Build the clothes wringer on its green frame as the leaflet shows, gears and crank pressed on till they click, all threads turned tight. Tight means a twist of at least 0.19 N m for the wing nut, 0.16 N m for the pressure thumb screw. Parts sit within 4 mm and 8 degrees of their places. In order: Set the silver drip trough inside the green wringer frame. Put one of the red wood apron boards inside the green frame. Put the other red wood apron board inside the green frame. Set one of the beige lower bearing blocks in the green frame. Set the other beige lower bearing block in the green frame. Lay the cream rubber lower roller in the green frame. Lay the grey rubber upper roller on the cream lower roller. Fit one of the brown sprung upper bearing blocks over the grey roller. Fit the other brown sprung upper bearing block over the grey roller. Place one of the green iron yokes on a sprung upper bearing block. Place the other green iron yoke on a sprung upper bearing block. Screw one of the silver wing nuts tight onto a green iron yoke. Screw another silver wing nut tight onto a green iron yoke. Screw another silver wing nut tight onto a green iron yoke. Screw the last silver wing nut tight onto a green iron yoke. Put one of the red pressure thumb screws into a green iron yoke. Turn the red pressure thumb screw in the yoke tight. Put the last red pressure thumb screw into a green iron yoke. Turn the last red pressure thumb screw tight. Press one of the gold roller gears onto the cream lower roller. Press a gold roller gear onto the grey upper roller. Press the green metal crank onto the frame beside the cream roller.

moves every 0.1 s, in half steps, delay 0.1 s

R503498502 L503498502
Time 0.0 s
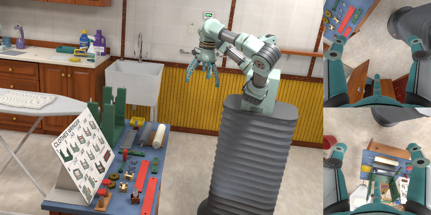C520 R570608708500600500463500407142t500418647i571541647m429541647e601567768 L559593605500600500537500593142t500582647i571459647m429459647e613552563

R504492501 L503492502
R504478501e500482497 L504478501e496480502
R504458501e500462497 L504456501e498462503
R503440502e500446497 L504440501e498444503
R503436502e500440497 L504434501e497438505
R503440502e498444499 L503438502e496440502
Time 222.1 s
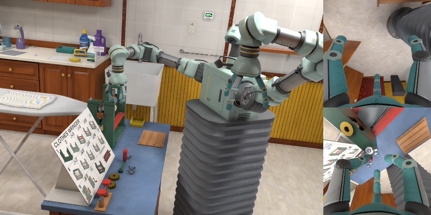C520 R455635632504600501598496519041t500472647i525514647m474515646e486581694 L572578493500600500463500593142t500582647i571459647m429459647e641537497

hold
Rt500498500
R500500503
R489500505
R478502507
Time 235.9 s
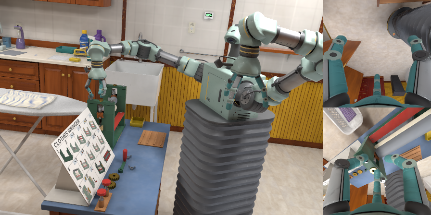C520 R428634645503600502594496535043t500468648i525514646m475514647e483576685 L572578493500600500463500593142t500582647i571459647m429459647e641537497

R489498450500512500500
R471498462498512499500
R460498487498510499500
R460500511500510500500
R474500536500512500500t500497501
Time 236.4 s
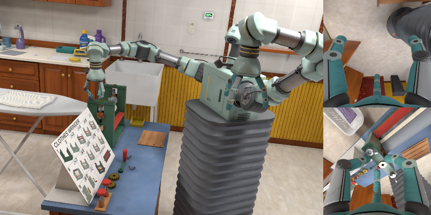C520 R426634636504600501596496526040t500474646i525514646m475514647e481576677 L572579492500600500463500593142t500582647i571459647m429459647e640537497

R494498547500512500500
R519498546500514500500
R538498532500512500500t500499500
R548498505500512500500
R547498482500512500500t500502499
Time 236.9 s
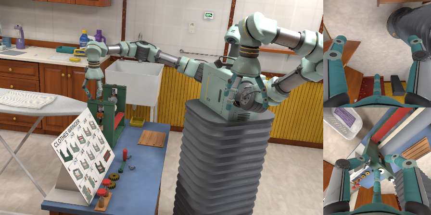C520 R425634643504600501598496517043t500469647i525514646m475514647e482577681 L572578492500600500463500593142t500582647i571459647m429459647e641537497

R529498459500512500500
R509498450500512500500t500503499
R483498451500512500500
R467498467500512500500t500501500
R460498491500512500500
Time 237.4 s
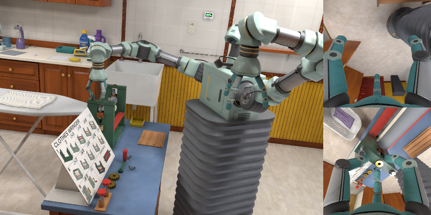C520 R429634637504600500600496508041t500472646i525514646m475514647e482576681 L572578493500600500463500593142t500582647i571459647m429459647e640537497

R460500518500512500500
R478500538500512500500
R500500549500512500500t500498501
R524498542499512502500t500497501
R542498527499512502500
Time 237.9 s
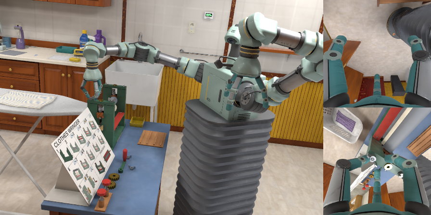C520 R423635639504600500600496499041t500472647i525514646m475514647e481577676 L572579492500600500463500593142t500582647i571459647m429459647e641537497

R547498499500512500500
R543498477500512500500
R524498456500512500500t500503499
R502498450500512500500
R476498454500510500500
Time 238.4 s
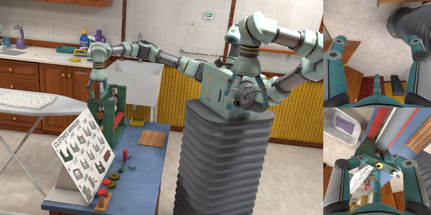C520 R430635639504600500599496490042t500469647i525514646m475514647e483577684 L572578493500600500463500593142t500582647i571459647m429459647e641537497

R462498471500510500500
R469498485500508500500
hold
hold
Rt500498501
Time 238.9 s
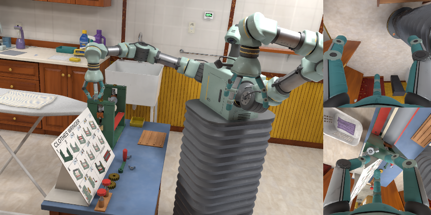C520 R425635632504600500598496483040t500473646i525514646m475514647e480578674 L572579492500600500463500593142t500582647i571459647m429459647e641537497

hold
Rt500498501
hold
R500500503
R499500504
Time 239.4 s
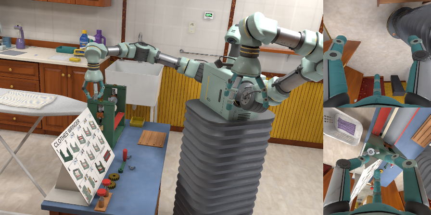C520 R425635633504600500598496483041t500471647i525514646m475514647e480578674 L572579492500600500463500593142t500582647i571459647m429459647e641537497

Rt500498500
hold
hold
hold
hold
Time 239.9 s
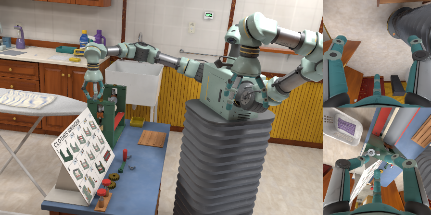C520 R424635633504600500598496483041t500471647i525514646m475514647e480578674 L572579492500600500463500593142t500582647i571459647m429459647e641537497

hold
R493498510
R487500518t500499500
R487500528
R495500531
R504498532
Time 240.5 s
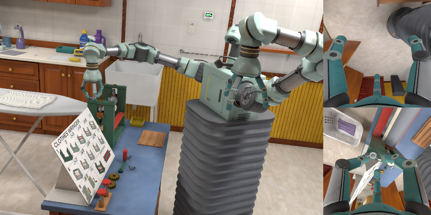C520 R422635635504600500598496483042t500471646i525514646m475514647e480578673 L572579492500600500463500593142t500582647i571459647m429459647e641537497

R510498531
R514498532
R515498530500502500500
R514498529t500502500
hold
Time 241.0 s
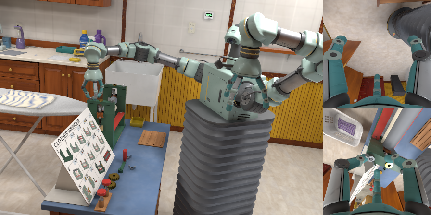C520 R423635637504600499599496485044t500467647i525514646m475514647e481578678 L572579491500600501463500593142t500582647i571459647m429459647e641537497

Rt500506499
Rt500508498
Rt500509498
Rt500510498
R502500518t500507498i498499499m503498499
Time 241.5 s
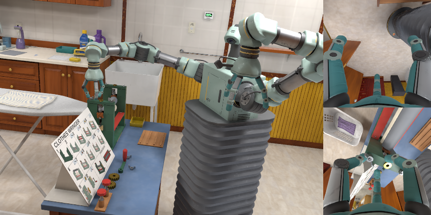C520 R424635638503600499599496486045t500466648i525514646m475514647e482578679 L572579492500600500463500593142t500582647i571459647m429459647e641537498

R491500509t500510497i493495498m508495497
R490490500t500514495i487492495m514492494
R497470498t500515494i486492493m514492493
R517458480500502500500t500512495i490495495m509495495
R543460457502496501500t500501501i510506505m489506505
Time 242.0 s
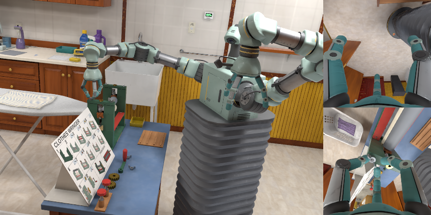C520 R422634638504600499599496484023t500472646i513507642m487508642e481577676 L572578493500600500464500593142t500582647i571459647m429459647e641537498

R567482430500490503500
R580514412500486503500m489506505
R582548409499482502500
R582580413500482500500
R583600422500482500500
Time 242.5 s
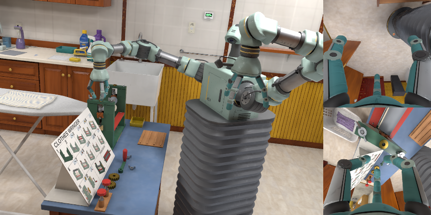C520 R434632624502600500600498492036t500474647i522513647m477513647e481575676 L572579493500600500463500593142t500582647i571459647m429459647e641537497

R584608427499482502500
R587610429497482500500e485578477
R589610431497482500500e486578468
R590610432499482502500
R590610432499482502500
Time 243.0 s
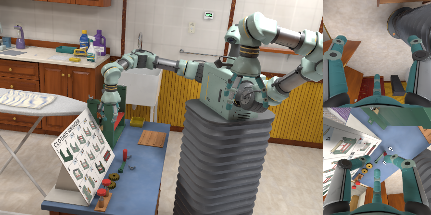C520 R452655607502600500600498505037t500474647i523513647m477513647e478589672 L572578492500600500463500593142t500582647i571459647m429459647e641537497

R592608436499482502500
R594608437499482502500
R593604441499482502500
R591602445499482502500
R575592457499486502500
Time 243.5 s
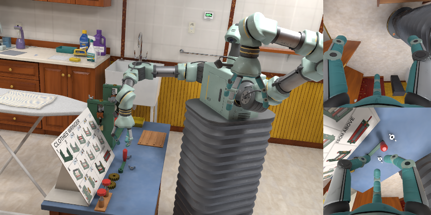C520 R471679593500600500598500518037t500473647i523513647m477513647e477604661 L572579492500600500463500593142t500582647i571459647m429459647e641537497

R550578472499490502500
R525554489
R510530497
R503510502
hold
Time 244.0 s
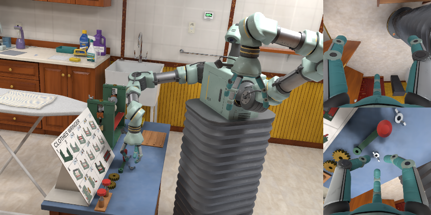C520 R481695586500600500597500526037t500474647i523513647m477513647e479615654 L572579492500600500463500593142t500582647i571459647m429459647e641537497

hold
hold
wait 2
R499496502
hold
hold
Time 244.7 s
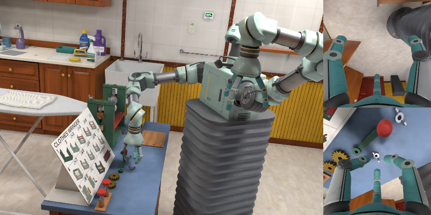C520 R481695586500600500597500525037t500474647i523513647m477513647e479615653 L572579492500600500463500593142t500582647i571459647m429459647e641537497

R500496503
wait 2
R502526501
R501552498
R503570500
R503560500
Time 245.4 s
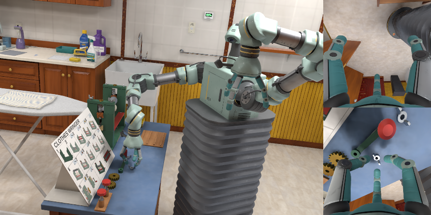C520 R481700586500600500597500525037t500473647i523513647m477513647e480618653 L572579492500600500463500593142t500582647i571459647m429459647e641537497

R502538501
hold
hold
R502502504
hold
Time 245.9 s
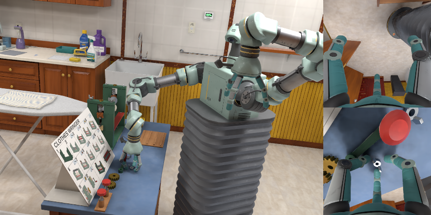C520 R481706585499600500597500525037t500474647i523514647m477513646e481623651 L572578492500600500463500593142t500582647i571459647m429459647e641537497

Rt500505500i497498500m503498500
Rt500512500i490494500m510494500
Rm510494500
Rt500503499i496498499m504498499
Rt500508496i490494495m510494495
Rt500513494i485491492m515491492
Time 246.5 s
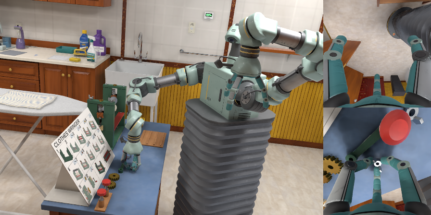C520 R481706585499600500597501526018t500484647i515509647m485508646e481623652 L572579492500600500463500593142t500582647i571459647m429459647e641537497

R502496504t500513495i484491492m515492492
R500476510500498500500i485491492
R500450520501496498500
R499416543498492499500
R498392568498490499500
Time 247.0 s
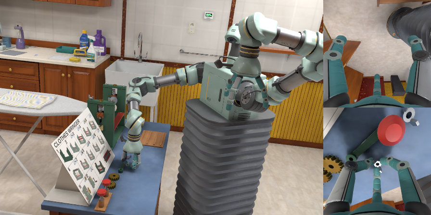C520 R481704587500600500596500526012t500487646i513508646m488506645e481621653 L572579492500600500463500593142t500582647i571459647m429459647e641537497

R497378591500486500500
R495372600500484500500
R492376607501484498500
R489382612501484498500
R484392619501484498500
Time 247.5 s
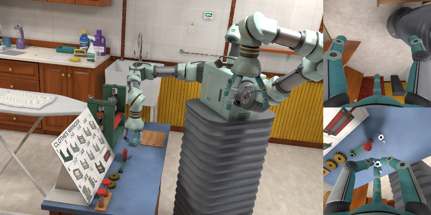C520 R480680604500600499593501536012t500487646i513508646m488506645e478603673 L572578493500600500463500593142t500582647i571459647m429459647e641537497

R481400624500484500500
R478408631500484500500
R472416635500484500500
R469426643501484498500
R465434645501484498500
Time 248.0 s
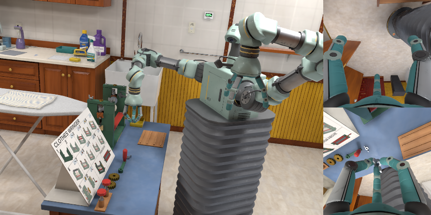C520 R475659630500600499589501546012t500487646i513508646m488506645e487589700 L572579492500600500463500593142t500582647i571459647m429459647e641537497

R462440650501484498500t500511494i485490491m513494493
R461440651502484501500
R461442651502484501500
R461442651502482501500
R461442651502482501500
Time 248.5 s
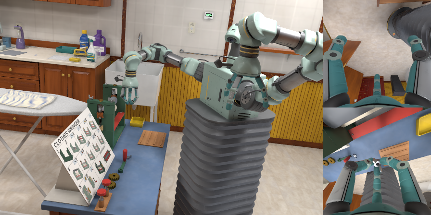C520 R467646662500600499583500556012t500487646i513508646m488507645e504585723 L572578493500600500463500593142t500582647i571459647m429459647e640537497

R461442651500482500500
R461442651503484500500
R462444647503484500500
R466450630503486500500
R471462610502488501500
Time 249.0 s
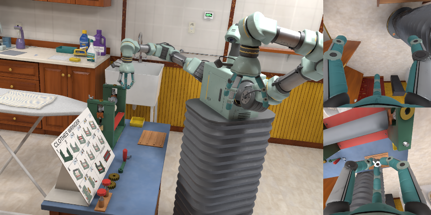C520 R459634694500600499575500566012t500487646i513508646m488507645e516586734 L572578493500600500463500593142t500582647i571459647m429459647e640537497

R481488575502490501500
R489510543
R497516518
hold
hold
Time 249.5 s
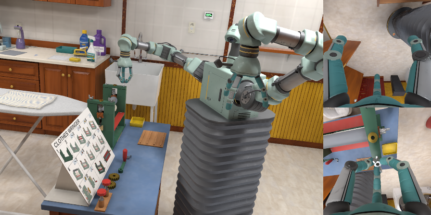C520 R454632710500600499571500571012t500487646i513508646m488507645e519587735 L572578493500600500463500593142t500582647i571459647m429459647e640537497

Rm513495493
hold
hold
hold
R504498498
R505498496
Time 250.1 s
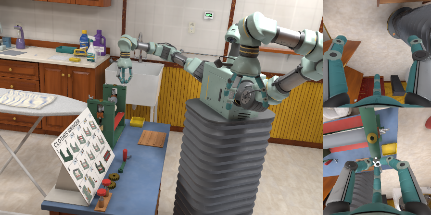C520 R454632710500600500571500571012t500487645i514508646m488507645e519587735 L572578493500600500463500593142t500582647i571459647m429459647e640537497

hold
R504496498
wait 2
R503502500499500502500
R502510497497500505500
R504516498
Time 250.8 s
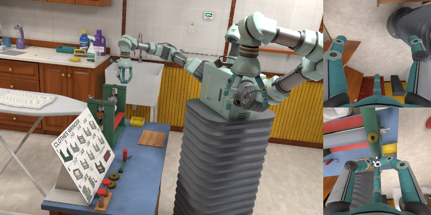C520 R455633710500600499571501571012t500487645i514508646m488507645e519587736 L572578493500600500463500593142t500582647i571459647m429459647e640537497

R504516498
R503514500
R503512500500504500500
R503508500500522500500
R503504500500546500500
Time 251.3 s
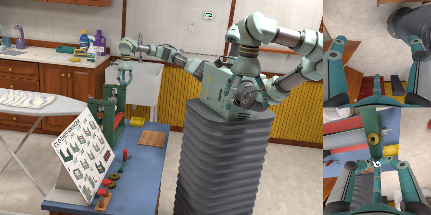C520 R455636710498600498572503570012t500487645i514508646m489507645e520589737 L572578493500600500463500593142t500582647i571459647m429459647e640537497

R503502500500574500500
R502502501500596500500
R502502501500608500500i484491491m511494495
R502502501501614498500e498496496
R502502501501614498500
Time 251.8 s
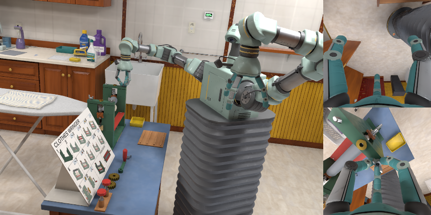C520 R454636709497600500598503518012t500487645i514508646m489508645e520590737 L572578493500600500463500593142t500582647i571459647m429459647e640537497

R502502501500610500500
R503502502500578500500
R503502502500542500500
hold
hold
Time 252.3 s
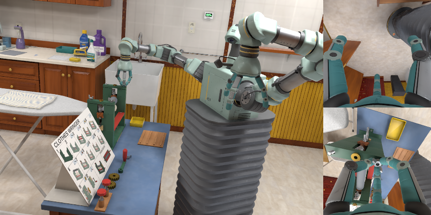C520 R454636710497600501592503460012t500487645i514508646m489507645e520589736 L572578493500600500463500593142t500582647i571459647m429459647e640537497

hold
R507500500t501508496i488493494m509496496
R513496499t500503499i496497498m503499499
R531490505t500499500i501500500m499500500
R550486513500502497500t500499499i502502500m498502500
R563486508498502496500t500499499i503503500m498504500
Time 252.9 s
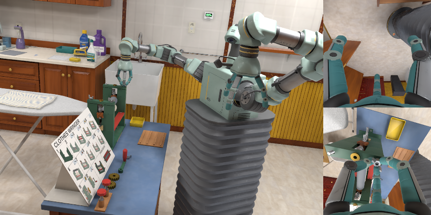C520 R455636709497600502592503460015t500483647i514507646m487505645e520590737 L572578493500600500463500593142t500582647i571459647m429459647e640537497

R567490499t500502498i504503501m500507500
R562492483496502495500t500497497i510506500m496517500
R548492468t500502496i508505501m495514500
R512492452498500496500t500505496m494506501
R476494454501500496500t500503498
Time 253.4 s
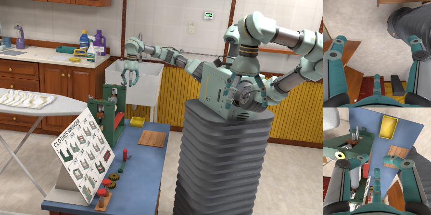C520 R465635709499600500591501459039t500470647i522513646m478513646e526594740 L573578494500600500464500593142t500582647i571459647m429459647e641537497

R454498472499500494500
R449500496i501500500
R463500525498498496500t500498500
R481498543t500497501
R508496550498500499500
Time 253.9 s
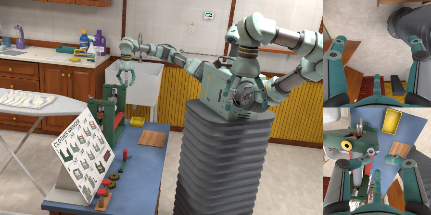C520 R458634703502600499591498459040t500474644i525514647m475515647e519589735 L571579492500600500463500593142t500582647i571459647m429459647e640537497

R526496543498500499500t500497502
R541498525
R546498501500500497500t500499501
R541498477
R528496461
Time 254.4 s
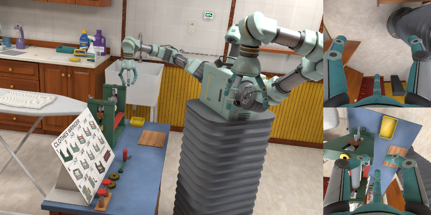C520 R462635711504600498592496460043t500469647i525514647m475515647e523592739 L572578493500600500463500593142t500582647i571459647m429459647e640537497

R505496455t500503500
R484496454e472474480
R463498469
R455498490
R461498517t500499500
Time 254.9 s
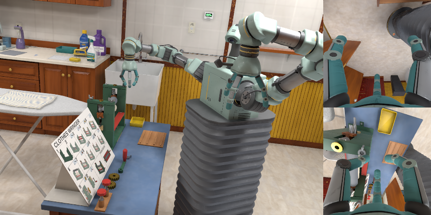C520 R463634703505600498591495459041t500472647i525514647m475515647e521589737 L572578493500600500463500593142t500582647i571459647m429459647e640537497

R476498537t500498500
R499498546
R519498546t500498500
R538498529t500498500
R547498509
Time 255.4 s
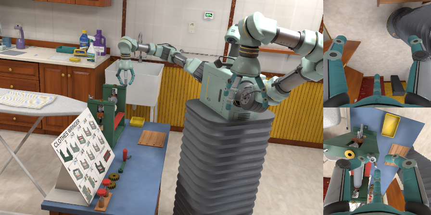C520 R458635709504600498591495460042t500471647i525514647m475515647e520589736 L572578493500600500463500593142t500582647i571459647m429459647e640537497

R544498483
R533496464t500502500
R513496455
R489498453t500503500
R468498465
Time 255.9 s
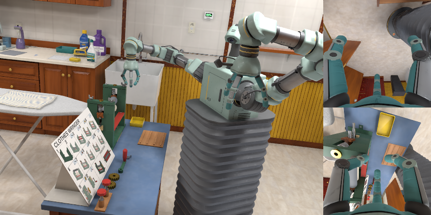C520 R465635707504600498591496459043t500470647i525514647m475515647e524592739 L572578493500600500463500593142t500582647i571459647m429459647e640537497

R457498484
R459498510
R470498532t500498500
R492498546
R514498546t500498500
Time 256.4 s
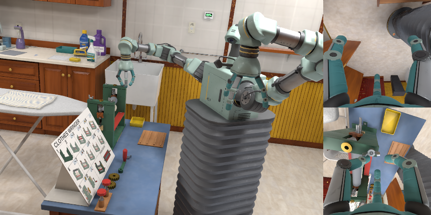C520 R458635705505600498591495460041t500473646i525514647m475515647e518588735 L572579492500600500463500593142t500582647i571459647m429459647e640537497

R534498534t500498500
R546498515
R547498489
R536496470t500501500
R517498456t500502500
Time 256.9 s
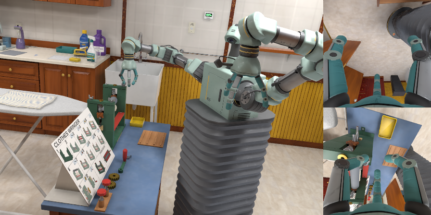C520 R463635711504600498591496460043t500469647i525514647m475515647e524592739 L572578493500600500463500593142t500582647i571459647m429459647e640537497

R495496452t500503500
R473498461
R462498478
R468498490
hold
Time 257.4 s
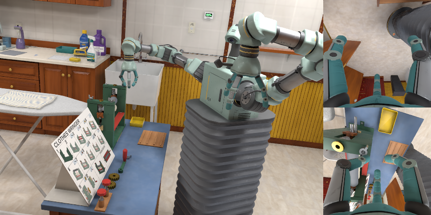C520 R462635703505600498591495459041t500473646i525514647m475515647e520589736 L572578493500600500463500593142t500582647i571459647m429459647e640537497

Rt500498500
hold
Rt500497501
hold
R502498501
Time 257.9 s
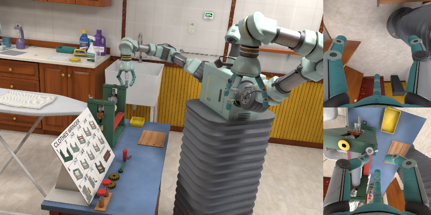C520 R459635703504600498591495460041t500472646i525514647m475515647e518588735 L572578493500600500463500593142t500582647i571459647m429459647e640537497

R494498508t500498500e500490497
R487500518
R487500525
R494498530
R504498530
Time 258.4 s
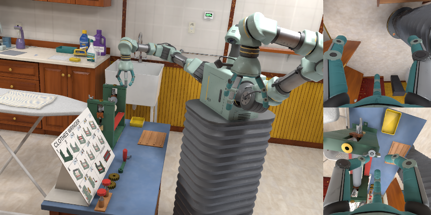C520 R458635705504600498591495460042t500471646i525514647m475515647e518587735 L572579493500600500463500593142t500582647i571459647m429459647e640537497

R511498530t500497501
R516498526
R519498526
R517500524
hold
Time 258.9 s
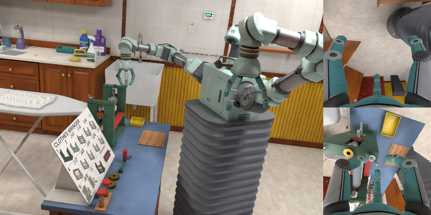C520 R458635708504600498592495462043t500469647i525514647m475515647e520589736 L572579492500600500463500593142t500582647i571459647m429459647e641537498

Rt500501500
Rt500503499
hold
Rt500504499
Rt500506499i498499500m502498500
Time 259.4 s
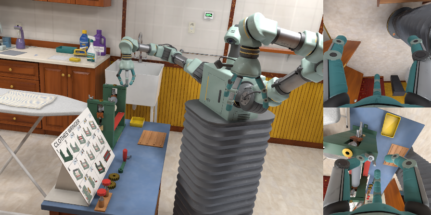C520 R459635708504600498593495463044t500467648i525514647m475515647e521589737 L572579492500600500463500593142t500582647i571459647m429459647e641537498

R501502513t500505498i497498499m503497499
R492500501t500510497i491495497m509494497
R490488493t500515495i486492494m514491494
R495472487500504500500t500515495i485492493m515492493
R509474460500496500500t500501501i506504503m493504503
